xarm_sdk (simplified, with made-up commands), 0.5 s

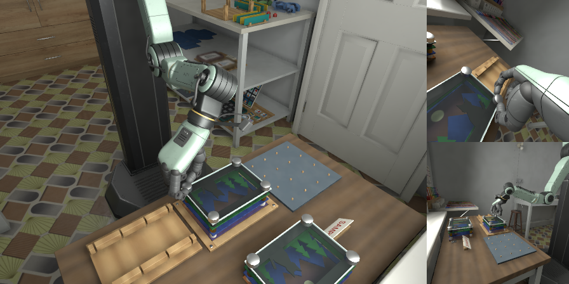R 628 -170 790, 0 0 -100, 18 -98 0, 4, tips 12 39 129, 33 72 131, 8 54 83, -13 51 74. Base. Camera 1057 -388 1304, -65 45 -61, 57 82 1
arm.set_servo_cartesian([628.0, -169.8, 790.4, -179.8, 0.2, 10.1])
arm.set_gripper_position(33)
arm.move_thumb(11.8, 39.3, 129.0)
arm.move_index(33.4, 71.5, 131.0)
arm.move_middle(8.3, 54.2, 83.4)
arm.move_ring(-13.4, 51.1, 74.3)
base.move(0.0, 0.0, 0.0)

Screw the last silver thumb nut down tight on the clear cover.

arm.set_servo_cartesian([628.1, -169.6, 789.6, -179.8, 0.3, 10.1])
arm.set_gripper_position(0)
arm.move_thumb(22.3, 38.8, 127.6)
arm.move_index(25.2, 71.9, 129.9)
arm.move_middle(8.3, 54.2, 82.6)
arm.move_ring(-13.4, 51.0, 74.0)
